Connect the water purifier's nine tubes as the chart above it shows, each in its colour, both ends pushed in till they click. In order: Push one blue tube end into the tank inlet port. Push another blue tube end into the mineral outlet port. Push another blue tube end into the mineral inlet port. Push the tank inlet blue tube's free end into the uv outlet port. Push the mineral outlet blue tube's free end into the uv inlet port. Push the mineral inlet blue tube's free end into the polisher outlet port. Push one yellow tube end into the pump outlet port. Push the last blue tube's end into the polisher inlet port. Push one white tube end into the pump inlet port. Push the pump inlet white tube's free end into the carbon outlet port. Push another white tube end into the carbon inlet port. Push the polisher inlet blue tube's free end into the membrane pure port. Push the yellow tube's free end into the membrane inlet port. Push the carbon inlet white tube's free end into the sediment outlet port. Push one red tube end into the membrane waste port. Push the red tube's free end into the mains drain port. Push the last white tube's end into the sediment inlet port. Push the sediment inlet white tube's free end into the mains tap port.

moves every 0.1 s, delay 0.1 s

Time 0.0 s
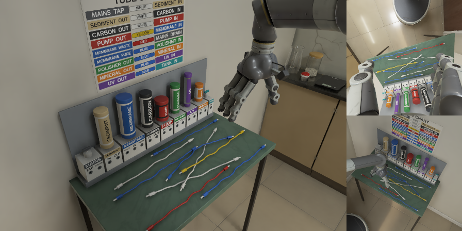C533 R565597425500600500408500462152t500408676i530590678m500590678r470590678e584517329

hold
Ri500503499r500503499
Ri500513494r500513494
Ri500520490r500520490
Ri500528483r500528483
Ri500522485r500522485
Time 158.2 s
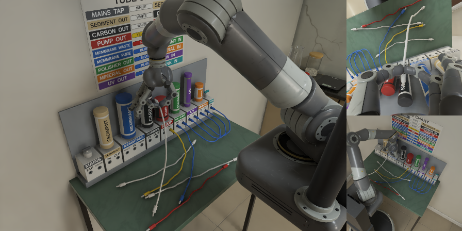C533 R491628472500600499407500464000t500488659i530595676m500508661r470605672e521521384

R524546536501491500500
R521550532501488500500
R518553528501486500500
R512557524502483500500
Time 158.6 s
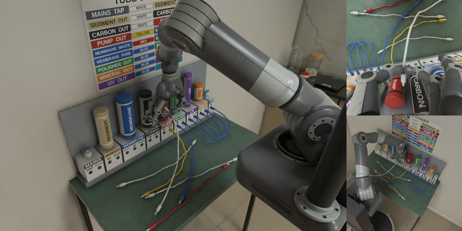C533 R502652489501600499414500449000t500488659i530595676m500508661r470605672e512534404

R508560520503482499500e484538523
R506561514509484496500e480543505
R504560510514487495500e478546489
R498548507512492496500
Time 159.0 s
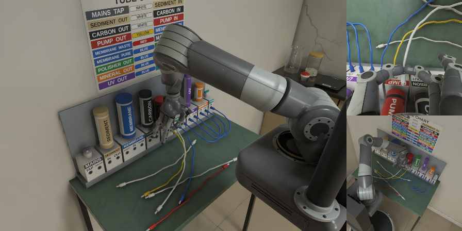C533 R505676496505600508427509432000t500488659i530595676m500508661r470605672e506548410

R494534508507497498500
R492521508
R495512505502499500500
R496504502
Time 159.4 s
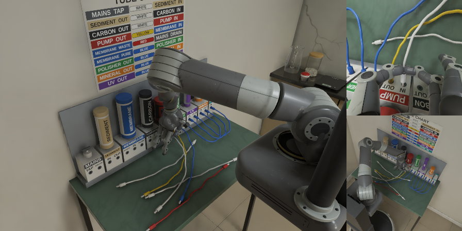C533 R503689500507598516431517430000t500488659i530595676m500508661r470605672e501562409

hold
R500500500
hold
hold
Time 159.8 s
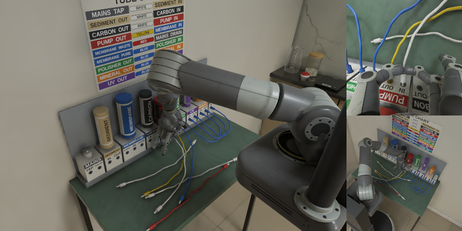C533 R503690500507598518431518430000t500488659i530595676m500508661r470605672e501563409

R500500499
hold
hold
R498504502
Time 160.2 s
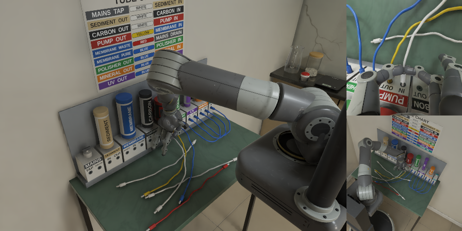C533 R503690500507598518431518430000t500488659i530595676m500508661r470605672e500563409

R496508504
R496507504
R497504504
R498502502
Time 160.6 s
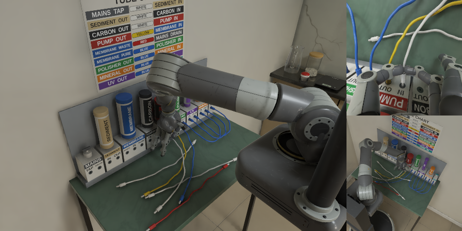C533 R501693502507598518431518430000t500488659i530595676m500508661r470605672e500565410

R498502502
R497500503
R497498503
R495495502
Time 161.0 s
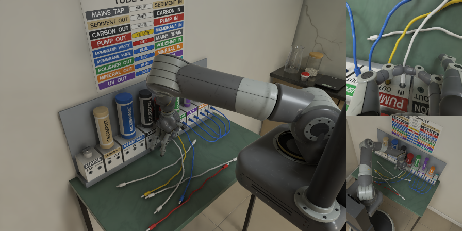C533 R501693503507598517431518430000t500488659i530595676m500508661r470605672e500566411

R494494502
R495495502
hold
hold
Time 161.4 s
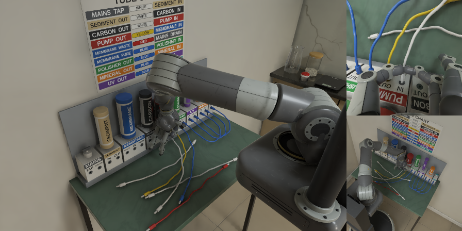C533 R499691503507598518431518430000t500488659i530595676m500508661r470605672e500566411

hold
R498498503501498501500
R496497505502496502500
R494498507502496503500
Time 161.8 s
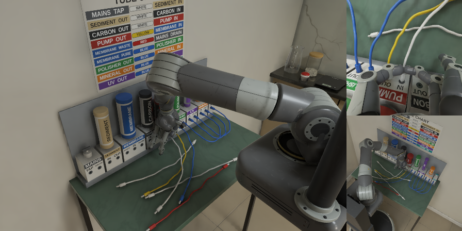C533 R499691503506598518433518428000t500488659i530595676m500508661r470605672e500565411

R492498508502496503500
R491497509
R490497508
R492499506501500501500
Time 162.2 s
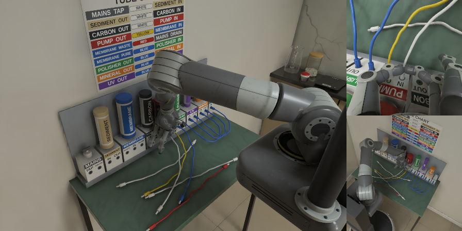C533 R497690505503598520435517426000t500488659i530595676m500508661r470605672e501564412

R493499506
R496499504
R498500501
R500500500
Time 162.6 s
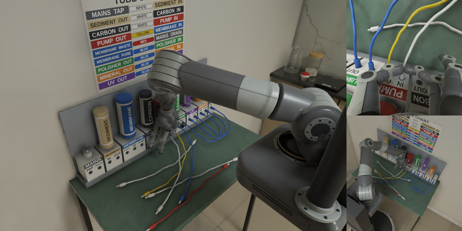C533 R498691505502598521435517426000t500488659i530595676m500508661r470605672e501564412

R501500499
hold
hold
R500500500r500503498
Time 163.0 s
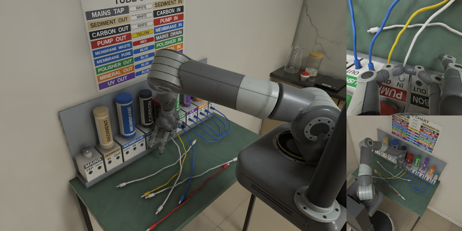C533 R498691504502598521435517426000t500488659i530595676m500508661r470605672e501563411

R501500500t500512491i500508496m500481486r500505496
R501500499t500501496i500517491m500496495r500510493
R501499499t500494499i500523487m500507499r500517487
R502498498t500493499i500517489m500508499
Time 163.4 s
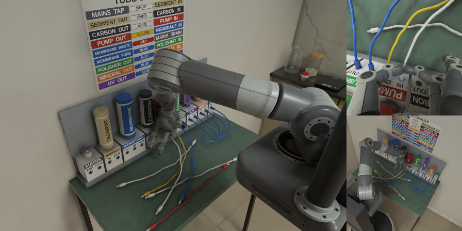C533 R498691504502598521435517426000t500486658i530610668m500510660r470613667e501563411

R503495496t500493500i500515489m500509500r500510492
R506487488500499500500t500497500m500505500
R509479479499497500500m500501500r500505496
R508479464498488500500
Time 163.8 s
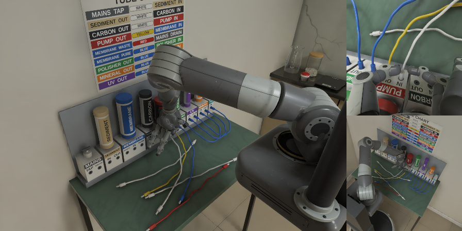C533 R501685498501598521437517424014t500481657i530624658m500518660r470622659e502556407

R504484453497480500500
R499491449496474500500e508473475
R495498450495471499500e507480479
R493502452495471499500e507484482
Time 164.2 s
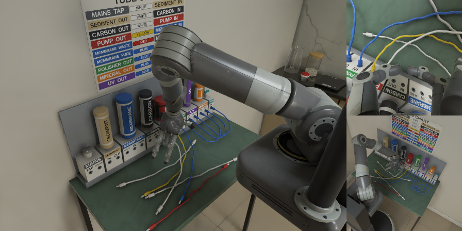C533 R501681479495599516464513408013t500481657i530624657m500517660r470623659e505546398

R493502452495471498500
R494502451495471498500
R494502451495471498500
R494503452495471497500
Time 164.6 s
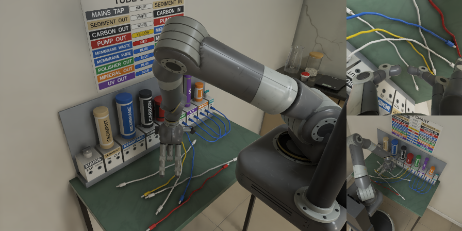C533 R498682455493600505514506401013t500481657i530624657m500517660r470623659e508538387

R494504452496471496500
R493505451497470496500e503500472
R494506452497471496500e503502470
R494506452497471496500e504502470
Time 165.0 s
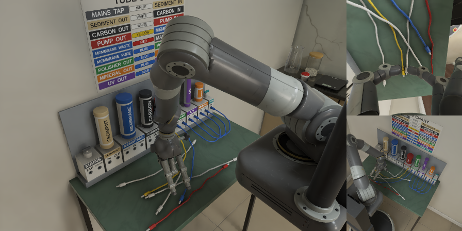C533 R495683436497600499552500415013t500481657i530624657m500517660r470623659e510537378

R494506454498472496500
R495505461498477496500
R496504470499482497500
R497502481499488498500
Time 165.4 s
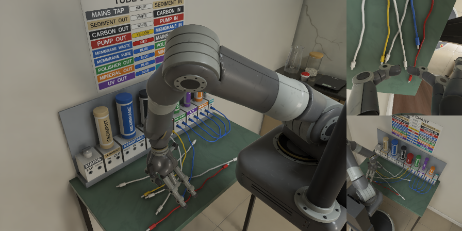C533 R493686417505600496581494441013t500481657i530625657m500517660r470623659e512538366

R498501489499493499500
R499501495
hold
R500500500500500500500
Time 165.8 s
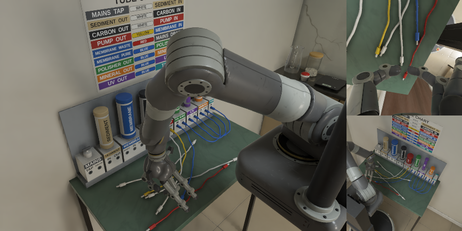C533 R492686413506600496586493449013t500481657i530624657m500517660r470623659e513538362

hold
hold
R502509503
R503519505
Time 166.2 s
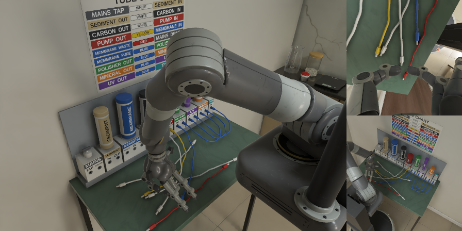C533 R492687413506600496586493449013t500481657i530625657m500517660r470623659e513538362

R503525506
R503528506500499500500
R503530506e487524508
R503529505e488524506
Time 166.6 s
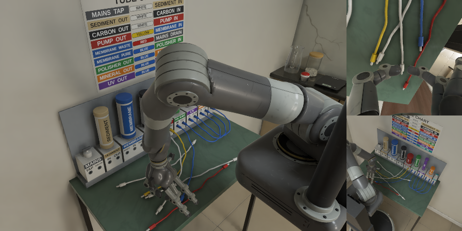C533 R494699415507600496586492450013t500481657i530625657m500517660r470623659e508546366

R502523502
R500515501
R500508500
R500504500
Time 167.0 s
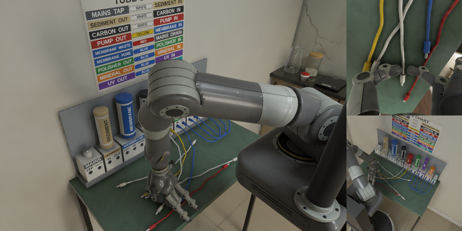C533 R494708416507600496586492450013t500481657i530625657m500517660r470623659e503555368

R499502498t500502499i500499501m500497499r500501499
R498501497t500505498i500494505m500493497r500498501
R498500496t500509496i500493506m500486493r500496503
R499500496t500514493i500492506m500479488r500494505
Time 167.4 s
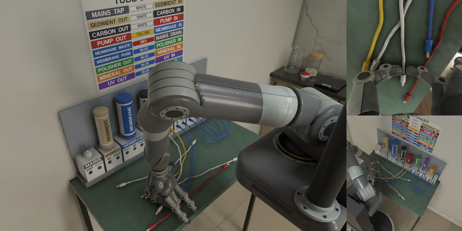C533 R493708416506600496586493450006t500484656i530622660m500513658r470619662e503556368

Rt500514493i500492506m500481489r500495504
R500500499t500514493i500492506m500482489r500496503
R499499500t500514492i500492505m500481488r500496503
R500498500t500515492i500492505m500480488r500496503
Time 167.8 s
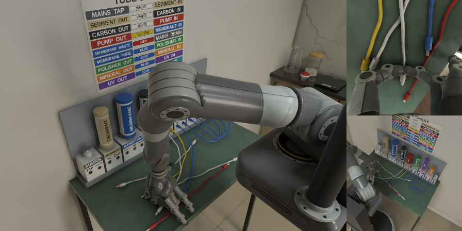C533 R493708415506600496586493450000t500487656i530611668m500509657r470612668e504555367

R500495500i500492505m500479487r500497502
R500490500t500515491i500492505m500478486
R500480500t500515490i500492505m500477485r500499501
R500471500t500516490i500494503r500499501
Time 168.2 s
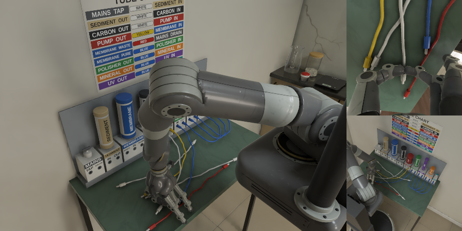C533 R493705414506600496586493450000t500488658i530602673m500509658r470608670e504554367

R500471499
R500477500
R501488500t500516489i500497501m500476484
R500496500
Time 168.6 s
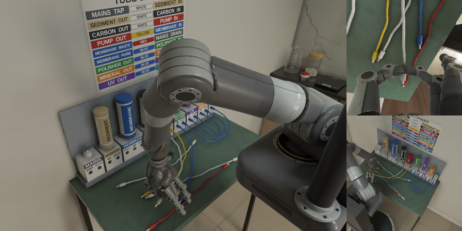C533 R493693414506600496586493450000t500488658i530597675m500509659r470607671e509543365

hold
Rt500517489
hold
R501493506500505500500
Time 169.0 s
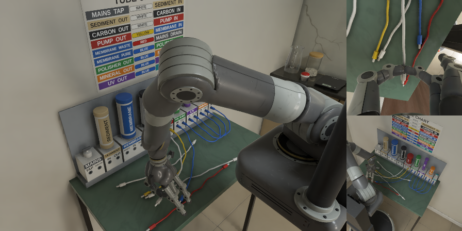C533 R493693414506600496586493450000t500489659i530595676m500509660r470607671e509543364

R502481514501512501500t500517488m500475483
R503474524501520501500
R504474532501527502500e504486515
R504480537501530503500e501491518
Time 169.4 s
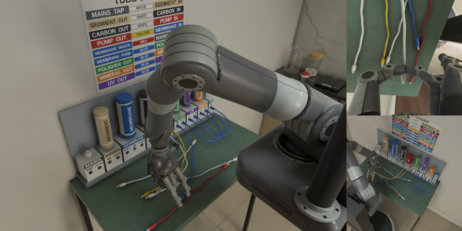C533 R494685422504600496572495431000t500489659i530595676m500509660r470607671e511538367

R504488540502530503500
R504495541503530502500
R504499541504530503500
R504500541505530503500
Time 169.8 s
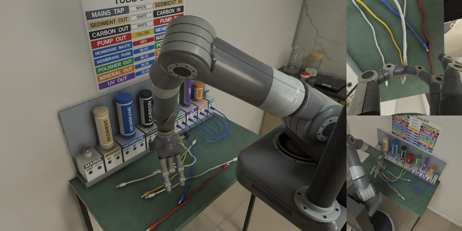C533 R496681442498600500528501404000t500489659i530595676m500509660r470607671e510537378

R505500541505530502500
R505501541505530502500
R505501542505530501500
R504501542505529500500e491518511
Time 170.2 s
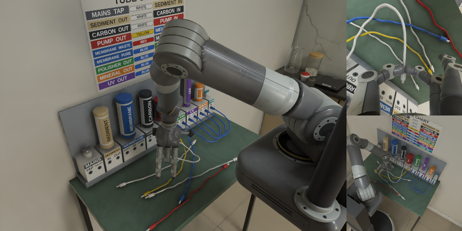C533 R498681458497600508487507401000t500489659i530595676m500509660r470607671e508540384

R504501542506529500500
R500504544506529499500
R495509548505529499500
R492514544504522499500
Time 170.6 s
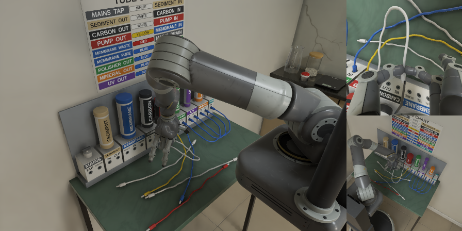C533 R498682478503599515445515417000t500489659i530595676m500509660r470607671e503549390

R489515533502513499500
R489512520501506500500
R492508511
R496504505
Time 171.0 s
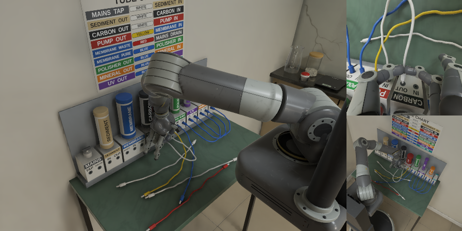C533 R494688491507598517431517429000t500489659i530595676m500509660r470607671e499562400

hold
R500500500
hold
hold
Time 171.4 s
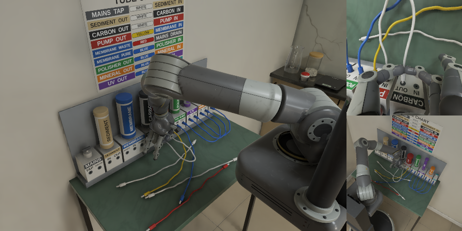C533 R493689492507598517432517429000t500489659i530595676m500509660r470607671e499562401

hold
R498501502
R495503503
R496503504
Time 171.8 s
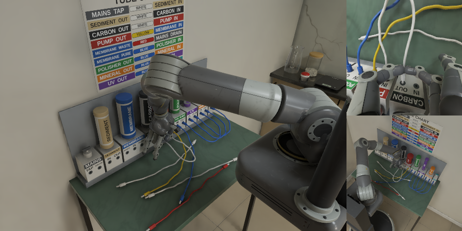C533 R493689492507598517432517429000t500489659i530595676m500509660r470607671e499563401

R498503503
R498502502
R498501502
R497500503
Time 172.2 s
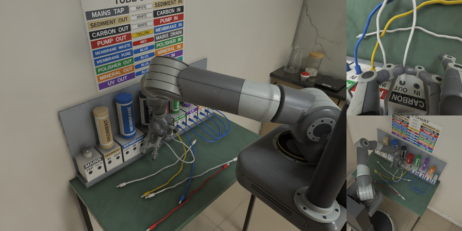C533 R491690493507598517432517429000t500489659i530595676m500509660r470607671e499564402

R497500503
R497499503
R496497503
hold
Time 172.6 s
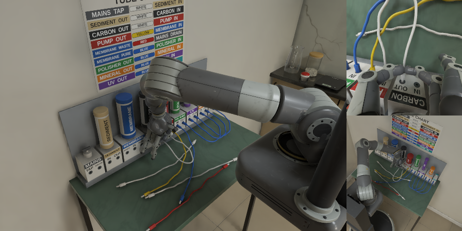C533 R490690494507598517432517429000t500489659i530595676m500509660r470607671e499565403

hold
hold
R497499504502499501500
R495499505503497502500
